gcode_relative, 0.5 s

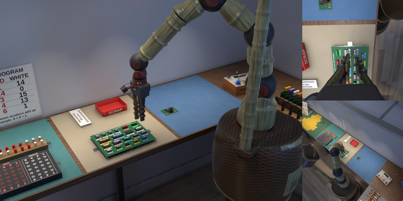R 479 276 116, 1 0 -100, -97 24 -1, 17. Base. Camera -535 1259 990, 60 -63 -49, -73 -69 -1

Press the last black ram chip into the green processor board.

G91 G1 X5.5 Y-135.7 Z20.4 A0.3 B-0.1 C4.1 S27.0
